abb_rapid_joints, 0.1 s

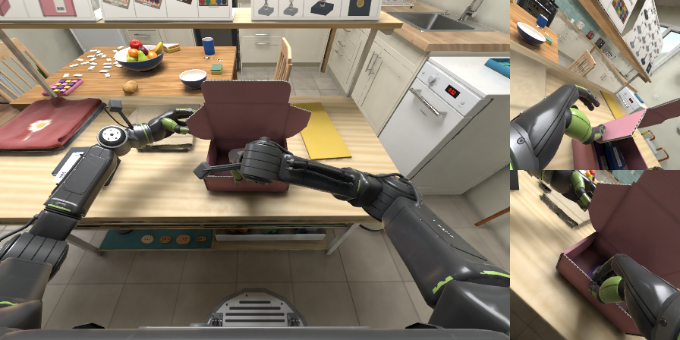R joints 60 15 -70 116 29 -95 70, 431 51 865, 4 11 -99, 97 24 7, 0, tips 16 42 124, 21 55 126, 4 52 123, -12 48 121, -27 51 110. L joints 37 42 -27 82 115 -44 20, 585 175 940, -1 -98 -17, -100 1 0, 38, tips 15 -22 124, 24 -75 125, 6 -76 125, -10 -40 66, -22 -39 59. Torso joints 338. Base. Head 0 50. Camera 98 2 1302, 64 0 -77, 0 -100 0
T_ROB_R: MoveAbsJ [60.4,15.4,-69.6,116.4,29.5,-94.8,69.9], vmax, fine, tool0;
T_ROB_R: g_MoveTo 0.0;
T_ROB_R: Set_thumb [16.3,42.3,124.0];
T_ROB_R: Set_index [21.0,55.0,126.5];
T_ROB_R: Set_middle [3.7,51.6,123.3];
T_ROB_R: Set_ring [-12.2,47.7,121.0];
T_ROB_R: Set_little [-27.2,50.6,109.5];
T_ROB_L: MoveAbsJ [36.8,42.2,-27.0,82.0,115.0,-43.8,20.5], vmax, fine, tool0;
T_ROB_L: g_MoveTo 38.0;
T_ROB_L: Set_thumb [15.5,-22.3,123.7];
T_ROB_L: Set_index [23.9,-75.1,125.2];
T_ROB_L: Set_middle [6.2,-75.5,125.1];
T_ROB_L: Set_ring [-9.5,-39.6,66.4];
T_ROB_L: Set_little [-21.5,-39.2,59.2];
Set_torso [337.6];
Set_base [0.0,0.0,0.0];
Set_head [0.0,50.0];

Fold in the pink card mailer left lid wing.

T_ROB_R: MoveAbsJ [60.0,15.5,-70.0,115.8,29.3,-94.3,69.8], vmax, fine, tool0;
T_ROB_R: Set_thumb [20.4,80.3,101.9];
T_ROB_R: Set_index [18.5,29.0,112.6];
T_ROB_R: Set_middle [4.7,44.8,119.6];
T_ROB_R: Set_ring [-11.5,44.4,119.4];
T_ROB_R: Set_little [-27.2,50.5,109.5];
T_ROB_L: MoveAbsJ [34.4,43.0,-27.9,87.4,113.1,-40.4,23.4], vmax, fine, tool0;
T_ROB_L: g_MoveTo 42.1;
T_ROB_L: Set_thumb [15.2,-18.2,124.2];
T_ROB_L: Set_index [24.1,-74.2,125.1];
T_ROB_L: Set_ring [-10.3,-38.9,66.4];
T_ROB_L: Set_little [-21.4,-39.2,59.2];
Set_base [0.0,0.2,0.0];
